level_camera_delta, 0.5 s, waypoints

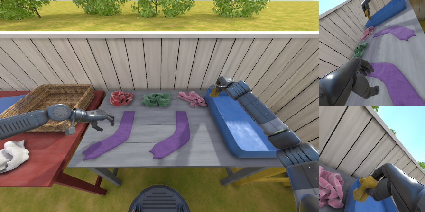R 380 411 571, 11 87 48, 19 -49 85, 13, tips 15 30 124, 21 58 126, 4 58 126, -12 51 122, -27 53 109. L -295 503 336, 7 100 6, -81 9 -58, 45, tips 15 -17 124, 21 -76 125, 4 -77 126, -12 -77 121, -28 -80 109. Base. Head 0 43. Camera 1385, 0 71 70, 100 0 0

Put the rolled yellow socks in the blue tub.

R580520549507503499487t500503499i500498499m500499499r500500500l500500500 L500500500500500500501t500500500i500500500m500500500r500500500l500500500 B500500500
